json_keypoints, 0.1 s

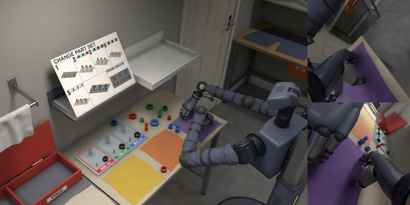R 642 55 23, 12 4 -99, -19 98 1, 61, tips 15 9 125, 21 85 126, 4 85 125, -12 86 122, -26 83 111. L 498 27 22, 12 1 -99, -19 98 -2, 61, tips 15 -9 124, 21 -84 126, 4 -85 125, -12 -86 122, -26 -84 111. Base. Camera -516 1280 1431, 62 -49 -62, -60 -80 4
{"right": {"points": [628.3, 50.8, 141.6, 649.8, 15.5, 22.0, 634.5, 94.9, 23.1], "thumb": [15.1, 9.1, 124.7], "index": [21.0, 85.0, 125.6], "middle": [4.1, 85.0, 125.4], "ring": [-12.4, 85.7, 121.7], "little": [-26.5, 82.7, 110.9]}, "left": {"points": [483.8, 26.2, 141.0, 490.6, 66.7, 21.2, 506.0, -12.3, 22.5], "thumb": [15.3, -9.2, 124.4], "index": [21.0, -84.4, 125.6], "middle": [4.1, -85.1, 125.1], "ring": [-12.4, -85.9, 121.6], "little": [-26.3, -83.6, 110.6]}, "base": [0.0, 0.0, 0.000]}

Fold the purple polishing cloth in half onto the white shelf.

{"right": {"points": [628.3, 50.9, 133.4, 650.0, 15.6, 13.8, 634.7, 94.9, 14.9], "thumb": [15.3, 9.1, 124.6], "index": [21.0, 85.2, 125.6], "middle": [4.0, 84.8, 125.4], "ring": [-12.5, 85.5, 121.7], "little": [-27.5, 87.7, 108.9]}, "left": {"points": [483.9, 27.6, 133.8, 490.7, 67.9, 13.9, 506.3, -11.5, 15.4], "thumb": [15.4, -9.0, 124.4], "index": [21.0, -84.6, 125.6], "middle": [4.1, -86.0, 125.3], "ring": [-12.5, -85.7, 121.6], "little": [-27.1, -87.4, 108.9]}}
